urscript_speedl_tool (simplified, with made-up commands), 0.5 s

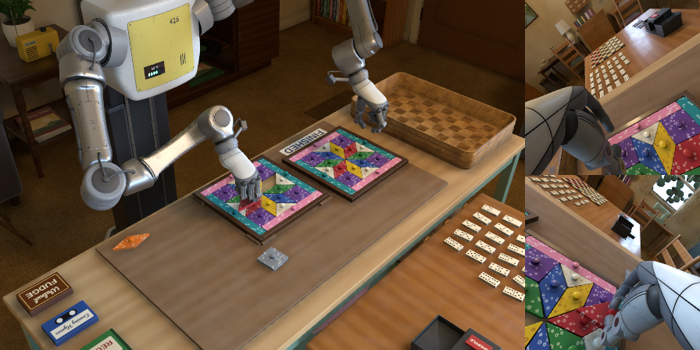R -43 1024 1259, 2 100 -2, 62 -3 -78, 1, tips 18 38 122, 19 63 123, 7 47 74, -11 44 66. L 317 950 1495, 0 100 0, -76 0 65, 11, tips 17 -32 122, 18 -70 124, 7 -47 80, -11 -44 71. Base. Camera 1092, 0 60 80, 100 0 0

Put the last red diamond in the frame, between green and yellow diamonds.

right: speedl(in_tool([0.189, -0.091, 0.000, -0.01, 0.01, -0.11]), a=5)
right: rq_move(255)
right: set_thumb([0.000, 0.000, 0.000])
right: set_index([0.000, 0.000, 0.000])
right: set_middle([0.000, 0.000, 0.000])
right: set_ring([0.000, 0.000, 0.000])
left: speedl(in_tool([-0.001, 0.000, 0.000, 0.00, 0.00, 0.00]), a=5)
left: rq_move(228)
left: set_thumb([0.000, 0.000, 0.000])
left: set_index([0.000, 0.000, 0.000])
left: set_middle([0.000, 0.000, 0.000])
left: set_ring([0.000, 0.000, 0.000])
set_base([0.000, 0.000, 0.000])
